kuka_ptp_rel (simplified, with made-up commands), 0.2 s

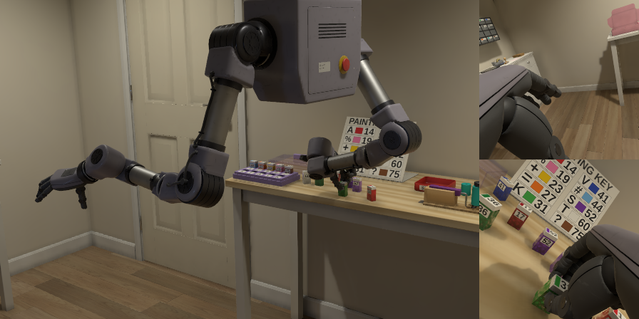R joints -43 -2 115 -58 -79 104, 142 -407 41, 0 -30 -95, 1 -95 30, 14, tips 15 31 124, 22 60 125, 5 61 125, -11 40 65, -27 38 58. L joints -5 23 99 -10 -40 62, 532 435 123, 49 -8 -87, -72 -60 -34, 96, tips 15 12 123, 26 -105 124, 5 -106 125, -16 -106 122, -40 -102 103. Torso joints 681. Base. Camera -896 1216 572, 67 -71 -22, -73 -68 -3

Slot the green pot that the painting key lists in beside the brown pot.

R: PTP_REL {A1 -0.49, A2 -0.25, A3 2.46, A4 0.12, A5 -0.93, A6 -1.77}
R: GRIP(0.0)
R: SET_thumb({thumb_x 0.7, thumb_y 3.5, thumb_z -1.4})
R: SET_index({index_x -0.5, index_y -3.0, index_z -1.0})
R: SET_middle({middle_x 0.0, middle_y -1.8, middle_z -0.9})
R: SET_ring({ring_x 0.0, ring_y 0.0, ring_z -1.4})
R: SET_little({little_x 0.0, little_y 0.0, little_z -1.0})
